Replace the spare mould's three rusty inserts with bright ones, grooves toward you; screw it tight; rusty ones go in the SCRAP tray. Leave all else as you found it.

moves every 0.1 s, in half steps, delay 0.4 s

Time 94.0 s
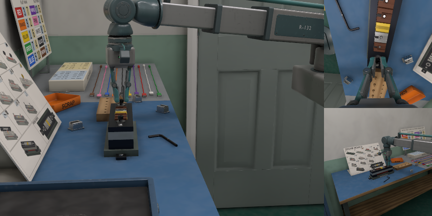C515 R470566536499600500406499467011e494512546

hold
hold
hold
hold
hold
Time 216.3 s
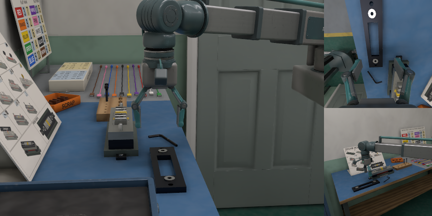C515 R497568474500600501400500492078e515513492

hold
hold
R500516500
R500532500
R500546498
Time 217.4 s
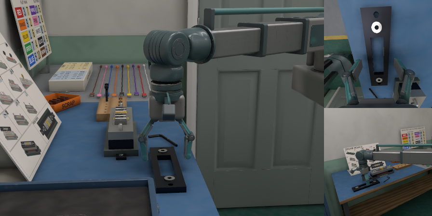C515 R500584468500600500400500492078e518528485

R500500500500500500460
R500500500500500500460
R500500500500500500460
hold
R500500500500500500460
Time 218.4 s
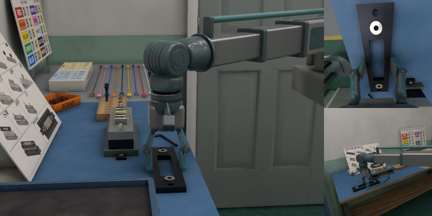C515 R500588468500600500400500492058e518531485

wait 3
R500488500
R500476500
R500454500
R500434502
R498418506
R495414512
R489414523
R482420535
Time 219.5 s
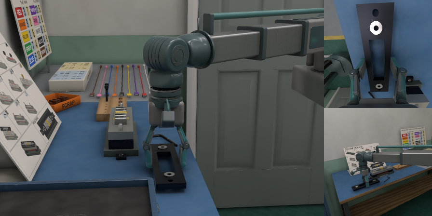C515 R500583468500600500400500492057e518526485

R471434552
R462446568
R453460582
R449470587
R447476593
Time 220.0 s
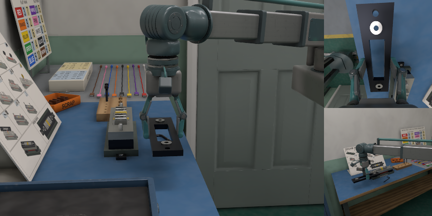C515 R498569471500600500400500492057e517515488

R447480593
R449482595
R449482595
R447482595
R447482593
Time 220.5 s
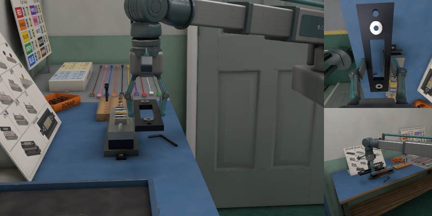C515 R487562490500600500400500492057e507508505

R447482593
R449482589500500500500
R464484566
hold
hold
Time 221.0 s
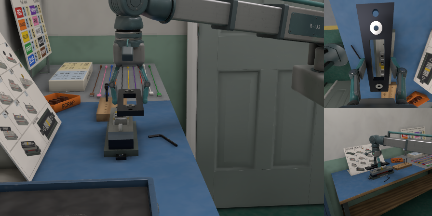C515 R478560507500600500400500492057e500507518

hold
hold
R500500500
R500506500
R500514500
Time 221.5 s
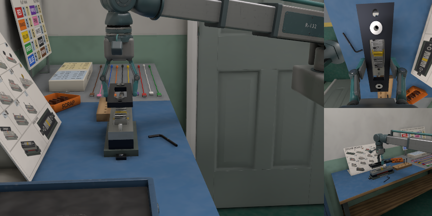C515 R472559517500600500400500492057e494505528

R500522500
R502534500
R502544500
R502540500
R500528500
R500518500
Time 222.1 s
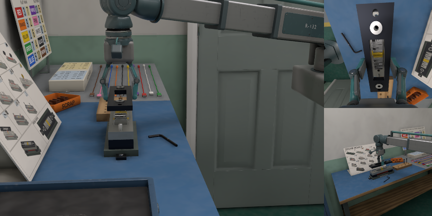C515 R472561517500600500400500492057e494507528

R500514500
R502508500
hold
hold
hold
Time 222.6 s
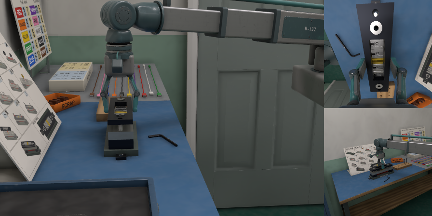C515 R472570517500600500400500492058e494515528

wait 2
R500500500
R500506500
R500508500
R500506500
hold
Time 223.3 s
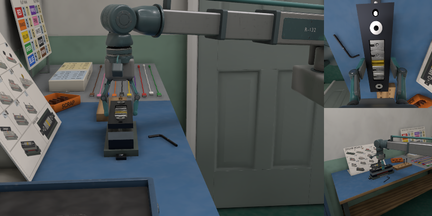C515 R472571517500600500400500492057e494516528

hold
hold
R502502500500500500518
hold
hold
R500502500
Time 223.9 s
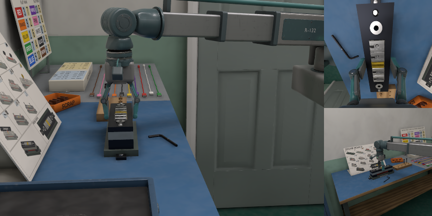C515 R472573517500600500400500492057e494518528

hold
hold
R500484506500498500460
R497456512500494500460
R492442538500480500460
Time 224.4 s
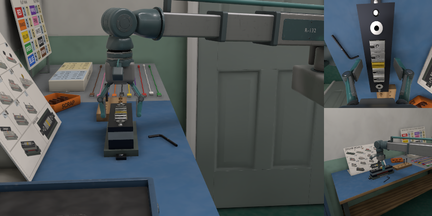C515 R472573517500600500400500492076e494518528

R482450575500460500460
R474472611500442500464
R469488632500432500500
R466494638500428500500
R466496640500426500500
R466498640500426500500
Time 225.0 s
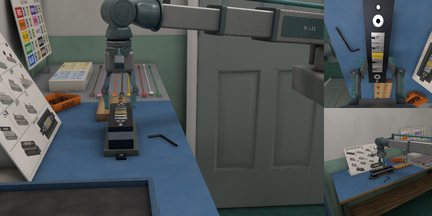C515 R471566522500600500401500483046e493512533

R468498640500424500500
R468498640502424500500
R468498640502424500500
R466498640502426500500
R466498640500426500500
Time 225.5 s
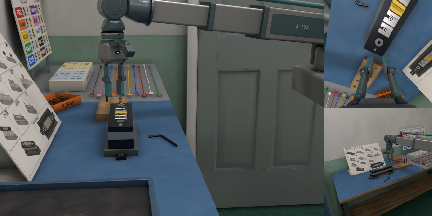C515 R464565552500600499424499435024e487510562

R466498640500426500500
R466498640500424500500
R473498617502436500500
R484500575
R492500534502480500500
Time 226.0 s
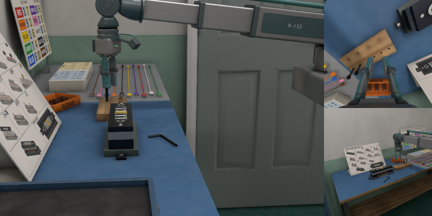C515 R458564577500600500462500408024e482510581

hold
hold
R500500500
R500502500500500500497
R502516498
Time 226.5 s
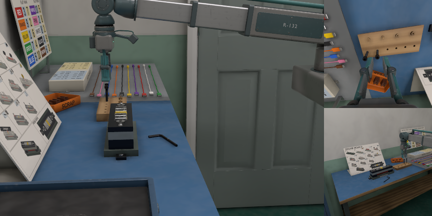C515 R453564598500600500500500400024e478510599

R502532500
R502536500
R500530500
R500518500
hold
hold
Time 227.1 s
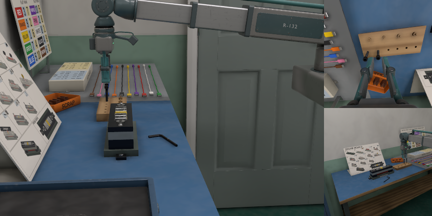C515 R453566598500600500500500400021e478512599

hold
R500500500500500500479
hold
hold
hold
hold
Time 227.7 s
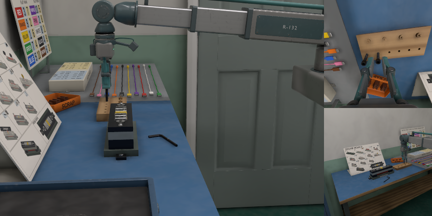C515 R453570598500600500500500400021e478515599

hold
hold
hold
R500490500
R500480500
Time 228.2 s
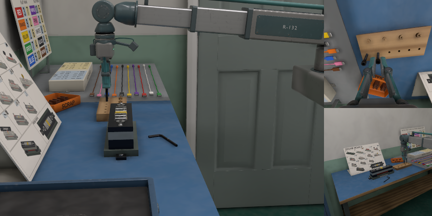C515 R453570598500600500500500400011e478515599

R500466500
R500458500
R500454500
R500454500
R500466500
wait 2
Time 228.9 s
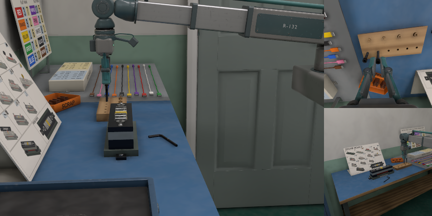C515 R453565598500600500500500400010e478510599

hold
hold
R508490458500464500500
R517482417500428500500
R525474381500396500500
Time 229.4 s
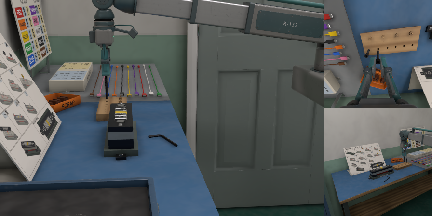C515 R453560598500600500500500400010e478506599

R527474371500386500500
R527474371500382500500
R527474371498382500500
R527472369498382500500
R527472369498382500500
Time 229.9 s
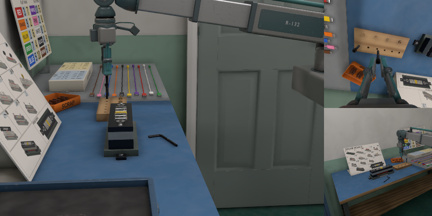C515 R456556583500600500545500410010e480503586

R527472369500382500500
R527472369500382500500
R527474369500382500500
R527474369498382500500
R527474369498382500500
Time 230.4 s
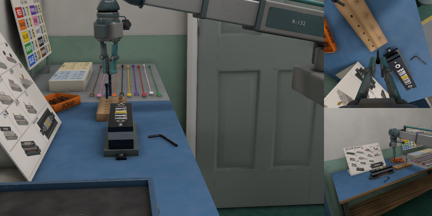C515 R461551557500600500596500472010e485498563

R527472369500382500500
R527472369500382500500
R527472369500380500500
R527474369500380498500
R527480371498384498500
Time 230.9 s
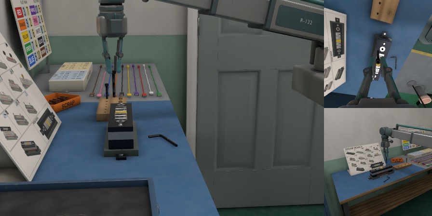C515 R466546533500600500590500544010e489495544

R522508387498400498500
R519536411498420500500
R511542447500448500500
R506528472
hold
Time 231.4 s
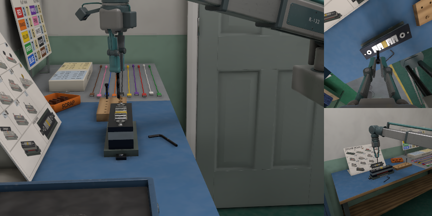C515 R472541507500600500530500596010e492490521

hold
hold
R500516500
R498528500
R498534498
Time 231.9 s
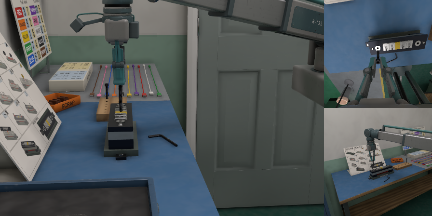C515 R473546497500600500500500600010e494494510

R498530498
R500526500
R500522500
hold
R500508500
hold
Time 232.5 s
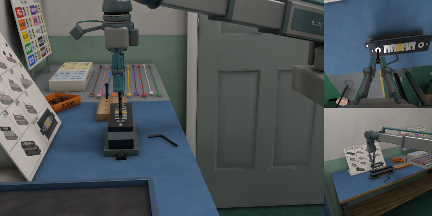C515 R473551497500600500500500600010e494499510

hold
hold
R500508500
R502518502
R502526502
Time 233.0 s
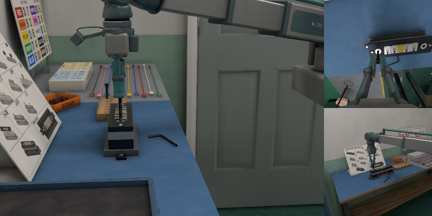C515 R473554497500600500501500600010e494501510

R502526502
R502518500
hold
hold
hold
R500514500
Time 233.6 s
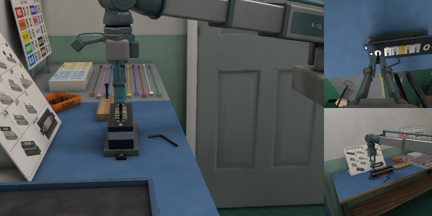C515 R473558497500600500501500600010e494505511

R500530500
R500542500
R500544500
R500536500
R500526500
hold
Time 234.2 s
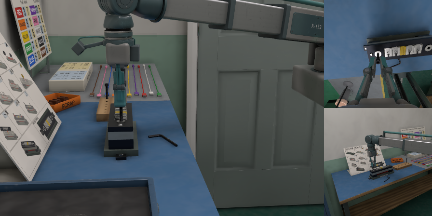C515 R474560497500600500501500600010e494506511

hold
R502504500498500498500
hold
hold
hold
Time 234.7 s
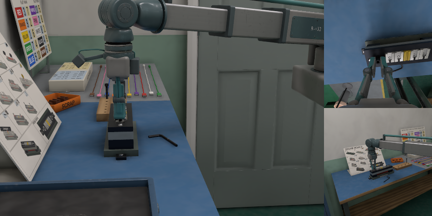C515 R473567497499600501501499600011e495512511

R502504500500500498510
R502504500500500498508
hold
hold
hold
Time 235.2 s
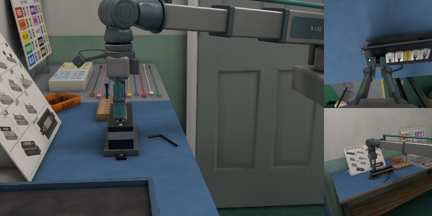C515 R473567497499600500501500600010e494512511

hold
R500498500
hold
R500498500500500500481
hold
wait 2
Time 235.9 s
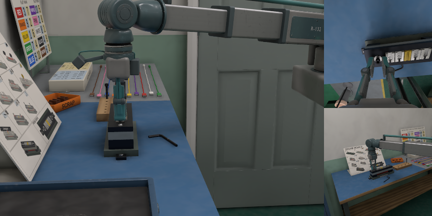C515 R473567498500600500501500600019e494512511

hold
hold
hold
hold
R500500500500548500500
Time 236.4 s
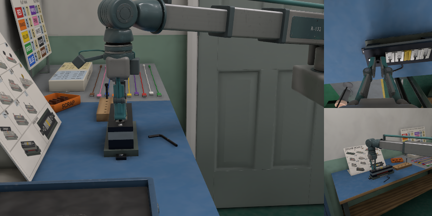C515 R473567497500600500501500600011e494512511

R500502500500596500500
R500502500500636500500
R500502500500650500500
R500502500500654500500
R500502500500654500500
R500502500500656500500
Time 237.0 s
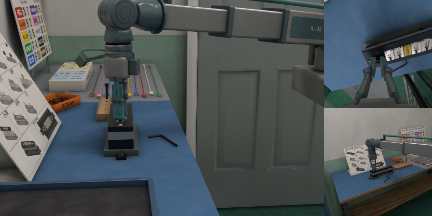C515 R473567497500600500530500596011e494512511

R500502500500656500500
R500502500500656500500
R500502500500656500500
R500502500500656500500
R500502500500656500500
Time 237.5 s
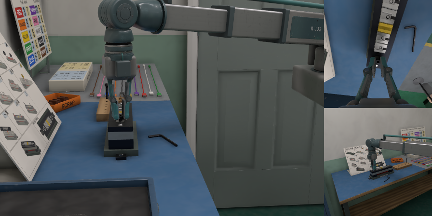C515 R473567498500600500599500510010e494512511

R500502500500656500500
R500502500500656500500
R500502500500656500500
R500502500500656500500
R500502500500656500500
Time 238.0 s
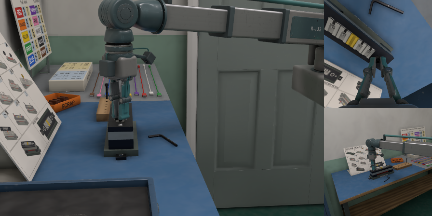C515 R473567497500600500565500424010e494512511

R500502500500656500500
R500502500500656500500
R500502500500656500500
R500502500500656500500
R500502500500656500500
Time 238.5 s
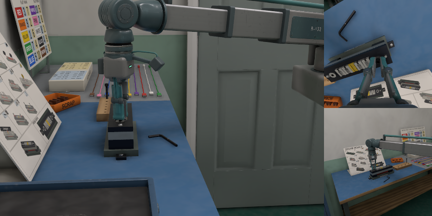C515 R473567497500600500463500407010e495512511

R500502500500656500500
R500502500500654500500
R500502500500642500500
R500502500500622500510
R500500500500584500508
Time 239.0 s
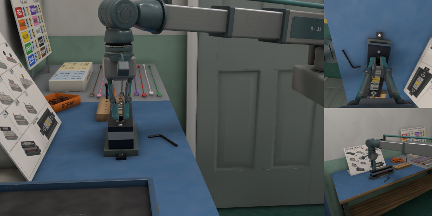C515 R473567497500600500401500488010e494513511

hold
hold
hold
R500500500
R500500500500492500500
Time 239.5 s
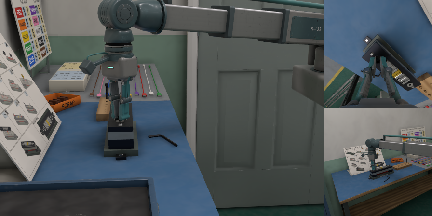C515 R473567497500600500427500568018e494513511

R500500500500452500500
R500500500500404500500
R500500500500364500500
R500500500500346500500
R500500500500340500500
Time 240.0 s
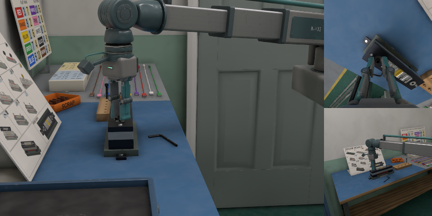C515 R473567497500600500424500565019e494513511

R500500500500338500500
R500500500500338500500
R500500500500338500500
R500500500500338500500
R500500500500338500500
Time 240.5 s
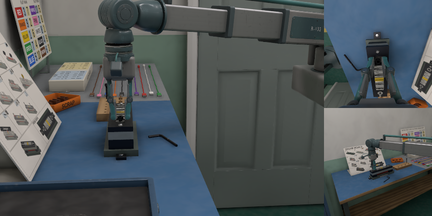C515 R473567497500600500402500482019e494513511

R500500500500338498500
R500500500500340498500
R500500500500340500500
R500500500500340500500
R500500500500338500500
